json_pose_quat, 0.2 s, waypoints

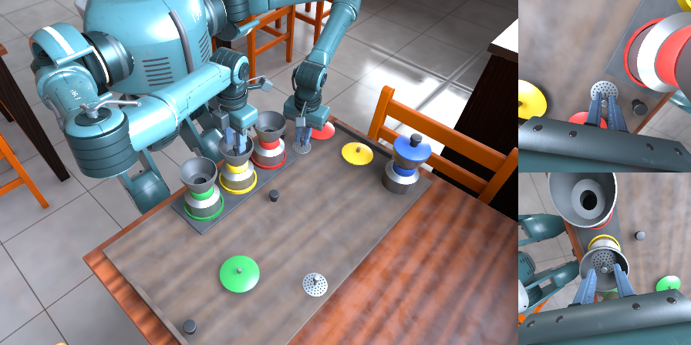R 293 1 157, 0 0 -100, 100 0 0, 31. L 329 216 45, -1 0 -100, -96 -27 1, 11. Base. Camera 785 -415 793, -46 46 -76, 71 70 0
{"right": {"position": [0.293, 0.001, 0.157], "rotation": [0.001, 0.706, 0.708, 0.003], "gripper": 0.031}, "left": {"position": [0.329, 0.216, 0.045], "rotation": [0.003, 0.795, -0.606, -0.001], "gripper": 0.011}, "base": [0.000, 0.000, 0.000]}

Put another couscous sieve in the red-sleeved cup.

{"right": {"position": [0.305, -0.002, 0.177], "gripper": 0.032}, "left": {"position": [0.329, 0.216, 0.066], "gripper": 0.000}}
